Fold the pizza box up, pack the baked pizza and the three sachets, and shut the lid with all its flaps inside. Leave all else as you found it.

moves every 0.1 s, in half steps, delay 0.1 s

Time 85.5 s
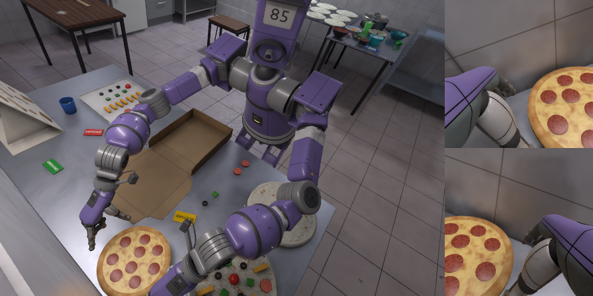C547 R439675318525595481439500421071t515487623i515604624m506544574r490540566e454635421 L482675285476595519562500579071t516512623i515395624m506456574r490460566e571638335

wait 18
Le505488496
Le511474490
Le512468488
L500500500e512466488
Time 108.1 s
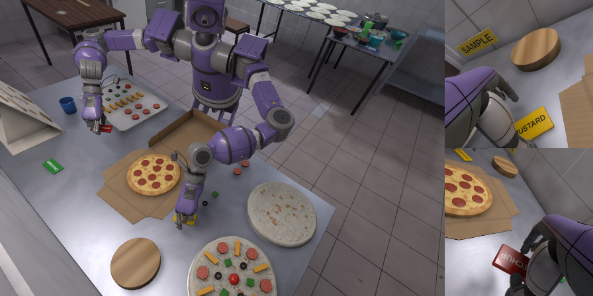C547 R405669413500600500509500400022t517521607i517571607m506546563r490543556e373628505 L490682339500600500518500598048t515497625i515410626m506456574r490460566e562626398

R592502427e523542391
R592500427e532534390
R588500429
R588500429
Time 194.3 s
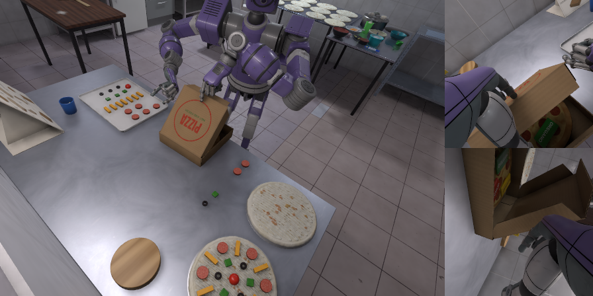C547 R447658460441541430576499435041t515508624i515585625m506543573r490540565e444632584 L504639452501599513568490572059t515504624i515402625m506456574r490460566e584614431

R477508466531514472500 L494536529497502504500
R484506472525512477500e470474441 L493530523497502504500
R483506473523510478500e487512453 L494530520495500504500
R483506464524510475500e500550445 L490534520495500504500
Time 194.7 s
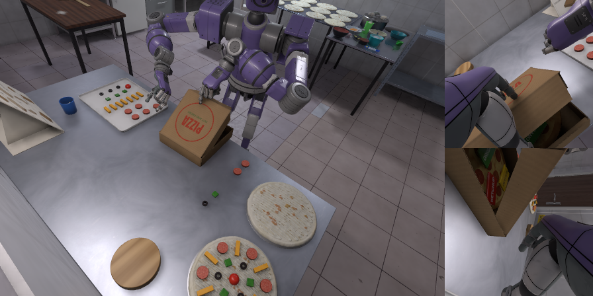C547 R442661454447568449569500427041t515508624i515586625m506543574r490540566e430619567 L503647458497599510569495572058t515504624i515403626m506456574r490460566e582620432

R485512450532514465500e514592413 L482544522493500508500
R490518438541516456500e524600378 L474550524492500511500
R503526432547516451500e525570353 L474552528487496511500i500501500
R509528427553518448500 L474546530485494510500
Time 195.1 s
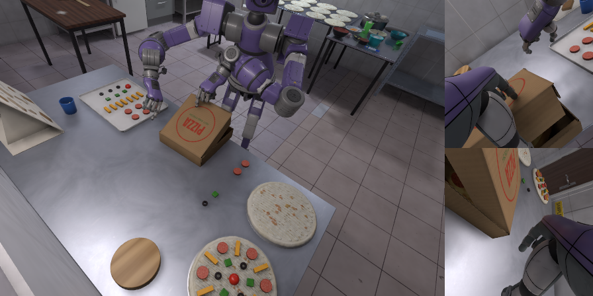C547 R441667442470593481560503420041t515508624i515586625m506543574r490540566e434638540 L497658464490600502568505573058t515504624i515404626m506456574r490460566e577628435

R517532430555520447500 L479536517488494508500e476516514
R526534439553520448500 L484528494
R536540459536514465500 L488522484
R542548482 L489520481i501500500
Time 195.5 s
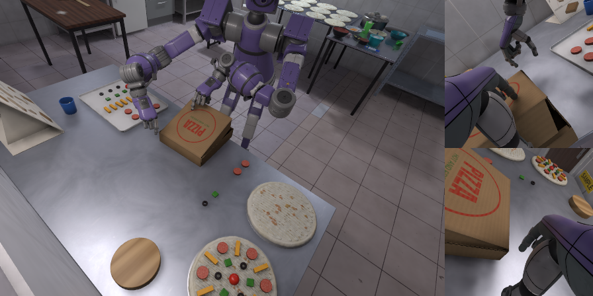C547 R448675430505598518552513416041t515508624i515586625m506543574r490540566e442639511 L493664464487599496566511574058t515504624i515404626m506456574r490460566e574631437

R531538501 L489518481498500501500
R517520507 L488518484495500504500t500499500i500499499
R504506505 L490516485494500505500t500498500
L491516486494500505500t500497501i500499500
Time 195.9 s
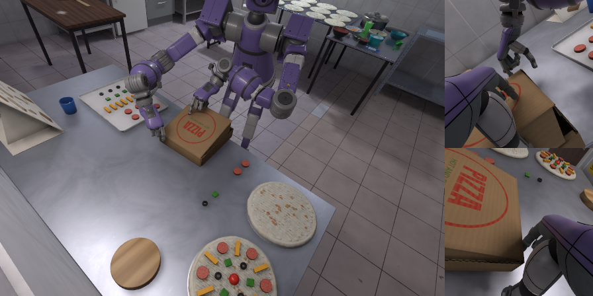C547 R453680431505598519552514416042t515508624i515586625m506543574r490540566e443642512 L491667461485599494566514574061t515506624i515404625m506456574r490460566e576632438

R498502501 L493514490495500504500t500496501
L497510495t500495501
Ri500499501 L499510498t500494501
L499512498t500493501
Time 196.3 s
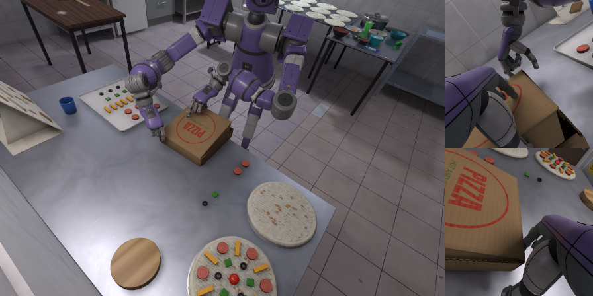C547 R453680431505598519552514415042t515508624i515586625m506543574r490540566e443642513 L490670459483598491565518574061t515506624i516403625m506456574r490460566e577634438

R500500500502500499500 L499514498505500496500
L500514500511500490500t499493501i499500500
Ri501498500 L501512502515500486500e494492496
L502512504519500484500
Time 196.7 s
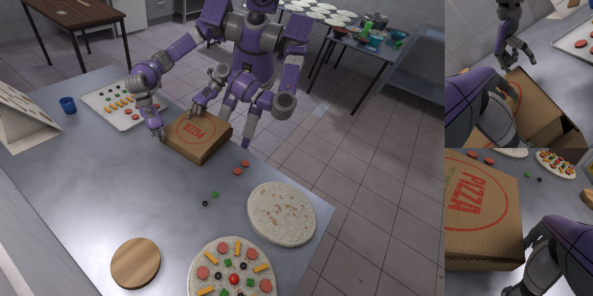C547 R453680431505598519551514415042t515508624i514586626m506543574r490540566e443642512 L490672460487599496566512574058t515503625i515403625m506456574r490460566e577634438

L502512504518500482500
L502510504517500485500t500498500
L501508502513500489500t501501500i500502501
L501506502507500492500t501504500
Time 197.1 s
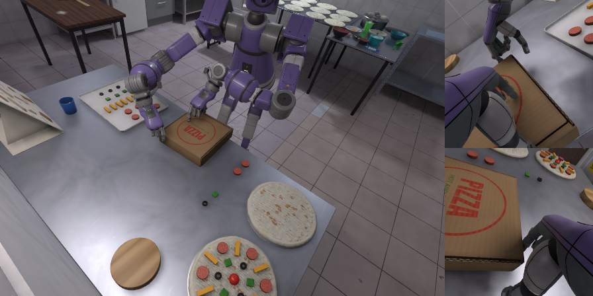C547 R453680431505598519552514415041t515508624i515585626m506543574r490540566e443642512 L491675461498600509566494575055t515499625i515401625m506456574r490460566e575633438

Ri500499499 Li500504501
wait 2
Li500505501
hold
Ri500501500
Ri500501501 Li500505501
R501500502 Li500506501
hold
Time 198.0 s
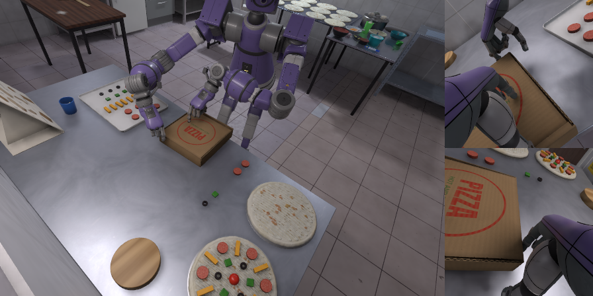C547 R453680431505598519552514415042t515508624i515586625m506543574r490540566e443642513 L491675461500600510566493575058t515503625i515402625m506456574r490460566e574633438

Lt500500499
hold
hold
R488476499t500495500i500505499 L501500502t499506500i500500501
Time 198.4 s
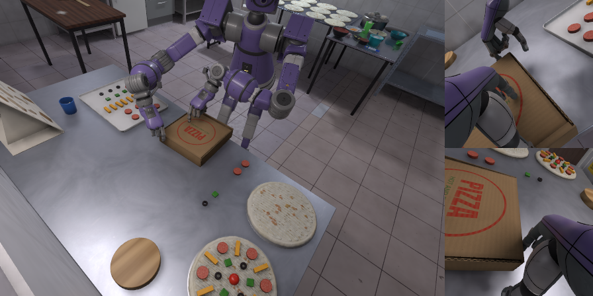C547 R453680431505598519552514415042t515508624i515586626m506543574r490540566e443642513 L491675461500600510566493575058t515503624i515403625m506456574r490460566e574633438

R479452497t500489500i500512499 L501496502t500509499i501494499
R474440501t500485500i500515499 L501486502i501493499
R477444513t500485499i500512500 L502474499t500504499i500494498
R479444521i500508499 L507448497
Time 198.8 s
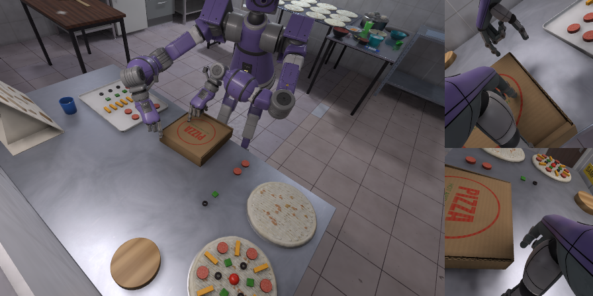C547 R449670432505598519552514415062t515494625i515600625m506543574r490540566e440637512 L491672461500599510566492575068t515511623i516398625m506456574r490460566e574631438

R482448526 L515428490e507460481
R485450534 L539432475499502503500e537458476
R487458542 L562454464499502503500
R490466549 L576470455499502503500
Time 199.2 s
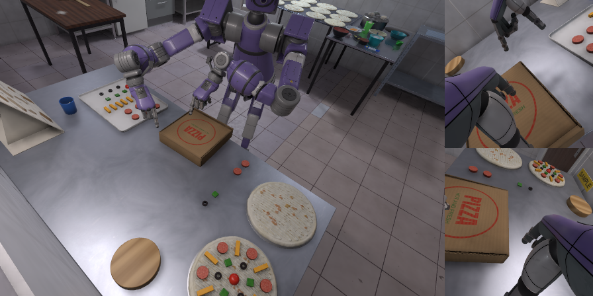C547 R445659438505598519552514415071t515488623i515606624m506543574r490540566e436634517 L497659457499600510567493574071t515512623i515395624m506456574r490460566e582624433

R493472554 L579476451497502504500
R494476558 L578482454
R494476561 L581480450496502502500e609476506
R494478558 L580480453497502504500e611472514
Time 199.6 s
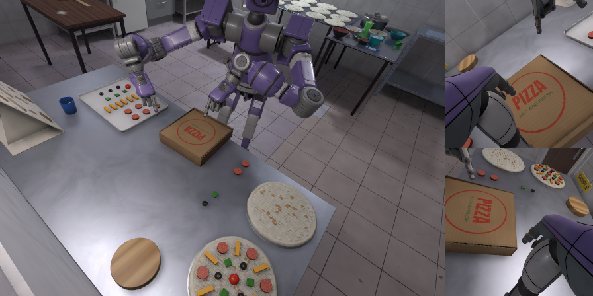C547 R443653449505598519551514415071t515488623i515606624m506543574r490540566e433633525 L512655448497600508568496574071t515513623i515395624m506456574r490460566e599622432

R494478558 L579480451
R494480558 L579482451499502503500
R493478554 L575482453497502504500
R498488532 L545490474
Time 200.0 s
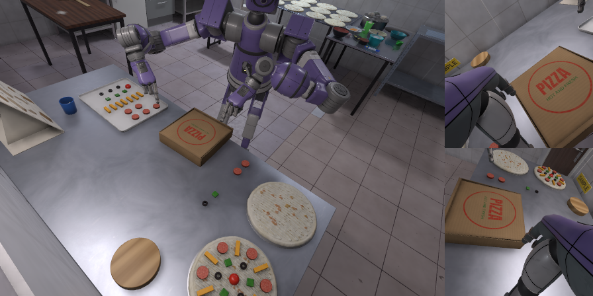C547 R442648463505598519551514415071t515488623i515606624m506543574r490540566e429629540 L532650436494600506569500572071t515513623i515395624m506456574r490460566e628616440

R501496511 L514496491
R497502499
hold
hold
